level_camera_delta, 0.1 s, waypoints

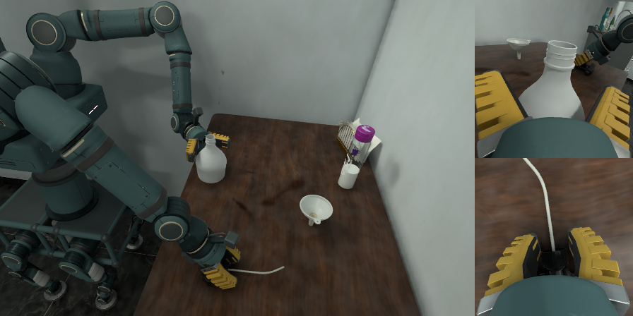R 8 618 351, 61 79 -9, -14 0 -99, 37. L -58 545 688, 55 -3 -83, -83 0 -55, 87. Camera 642, 2 64 77, 100 -4 0

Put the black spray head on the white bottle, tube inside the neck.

R501503499500499500498 L500500500500500500501
